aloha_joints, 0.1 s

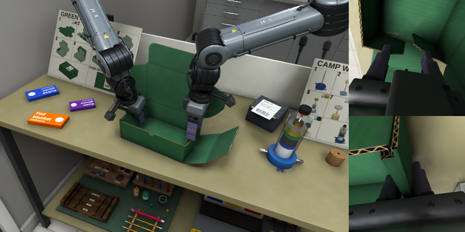R joints 70 33 -114 84 -62 8 -28, 364 -204 30, -36 11 -93, -21 -98 -4, 25. L joints 73 9 -106 83 -69 -14 64, 428 15 88, 1 0 -100, -99 16 -1, 59. Torso joints 591. Base. Camera 1032 44 599, -78 -13 -61, -23 97 8
[1.281, 0.164, -1.859, 1.451, -1.199, -0.251, 1.124, 0.63, 1.221, 0.581, -1.986, 1.459, -1.083, 0.133, -0.494, 0.26, 0.591, 0.000, 0.000, 0.000]

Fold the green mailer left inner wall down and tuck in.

[1.269, 0.159, -1.869, 1.437, -1.190, -0.251, 1.114, 0.64, 1.232, 0.488, -2.013, 1.409, -1.186, 0.102, -0.404, 0.46, 0.590, 0.000, 0.000, 0.000]
